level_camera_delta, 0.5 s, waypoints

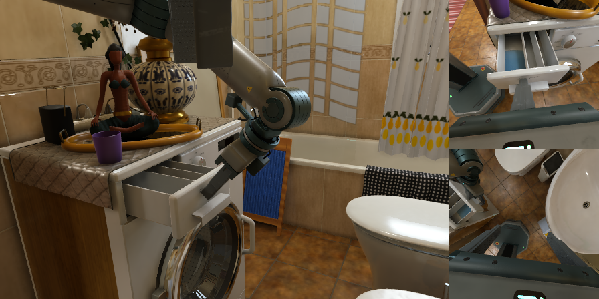R -25 -1 298, 0 100 0, 26 0 -97, 128. L -45 289 641, -55 74 38, 50 -6 86, 0. Camera 1100, -1 29 96, 100 4 0

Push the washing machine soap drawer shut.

R500500500500500500500 L406500554500500500501
